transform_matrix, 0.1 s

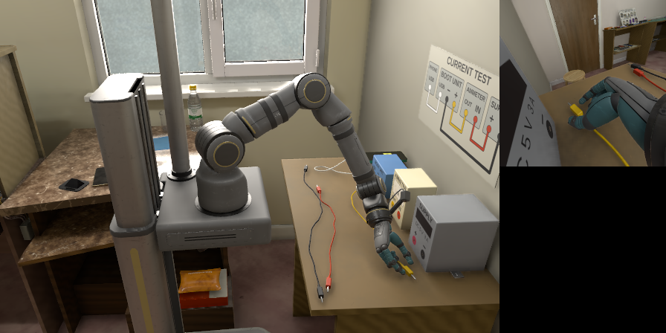R 489 -186 17, 56 -57 -60, -73 -68 -4, 18, tips 13 18 105, 12 60 106, 5 37 62. Base. Camera 78 -905 693, 5 88 -47, 100 -7 -3
matrix: 0.388 -0.733 0.559 0.489 -0.464 -0.679 -0.569 -0.186 0.797 -0.039 -0.603 0.017; gripper: 0.018; thumb: 0.013 0.018 0.105; index: 0.012 0.060 0.106; middle: 0.005 0.037 0.062
base: 0.000 0.000 0.000

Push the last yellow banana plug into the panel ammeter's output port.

matrix: 0.391 -0.727 0.564 0.489 -0.460 -0.685 -0.565 -0.187 0.797 -0.038 -0.603 0.010; gripper: 0.016; thumb: 0.013 0.019 0.105
